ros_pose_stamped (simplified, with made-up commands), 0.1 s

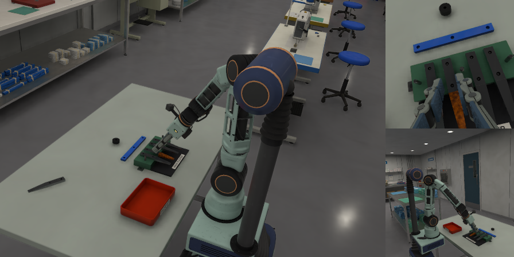R 371 -208 932, 54 0 -84, 0 -100 1, 23. Base. Camera -122 1035 1828, 24 -83 -51, -93 -34 12
pose: {position: {x: 0.3714, y: -0.2084, z: 0.9316}, orientation: {x: 0.959, y: 0.002, z: 0.282, w: 0.002}}
gripper: {position: 0.0234}
base: {forward: 0.0000, left: 0.0000, turn_left: 0.000}

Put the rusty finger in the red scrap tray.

pose: {position: {x: 0.3716, y: -0.2092, z: 0.9168}, orientation: {x: 0.959, y: 0.002, z: 0.282, w: 0.003}}
base: {forward: -0.0001, left: -0.0001, turn_left: 0.000}
